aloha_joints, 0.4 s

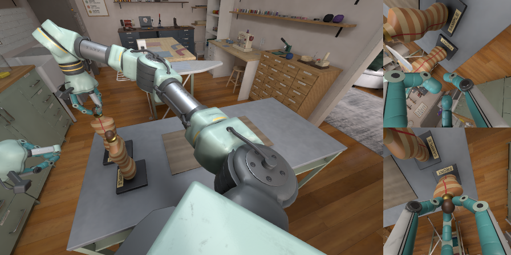R joints 99 28 -80 56 -141 135 158, 627 -267 277, 0 0 -100, 100 0 0, 21, tips 0 -17 146, 17 10 146, -17 10 147. L joints 70 13 -51 95 -142 101 149, 562 -74 243, 24 -59 -77, -29 71 -64, 9, tips 0 0 147, 17 -9 108, -16 -10 108. Torso joints 418. Base. Head -59 42. Camera 71 -73 600, 38 -63 -67, -85 -52 0
[1.228, 0.229, -0.887, 1.653, -2.477, 1.770, 2.601, 0.07, 0.000, 0.000, 0.147, 0.017, -0.009, 0.108, -0.016, -0.010, 0.108, 1.728, 0.496, -1.399, 0.973, -2.469, 2.348, 2.756, 0.15, 0.000, -0.017, 0.146, 0.017, 0.010, 0.146, -0.017, 0.010, 0.147, 0.418, 0.000, 0.000, 0.000, -1.026, 0.735]

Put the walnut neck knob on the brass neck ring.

[1.228, 0.229, -0.887, 1.653, -2.477, 1.770, 2.601, 0.07, 0.000, 0.000, 0.147, 0.017, -0.010, 0.108, -0.016, -0.009, 0.108, 1.734, 0.498, -1.412, 0.971, -2.442, 2.325, 2.641, 0.21, 0.000, -0.022, 0.146, 0.022, 0.013, 0.146, -0.021, 0.013, 0.147, 0.418, 0.000, 0.000, 0.000, -1.025, 0.735]
